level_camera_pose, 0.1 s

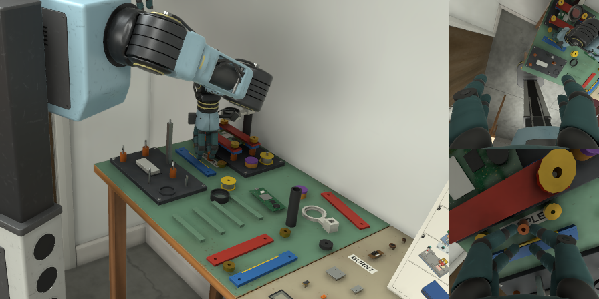R 2 733 1434, 0 100 0, 22 0 -98, 16, tips 18 -17 131, 19 15 131, -19 16 131, -19 -16 131. L -231 321 1450, 0 100 0, 86 0 -50, 112, tips 19 66 131, 19 -66 131, -19 -66 131, -19 66 131. Base. Camera 759, 4 45 89, 100 -8 0
R500683608500600500522500402016t500500500i500500500m500500500r500500500 L442580612500600500586500450112t500500500i500500500m500500500r500500500 B500500500

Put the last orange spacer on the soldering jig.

R500683609500600500522500402009t500501500i500497500m500496500r500505500 L442580613
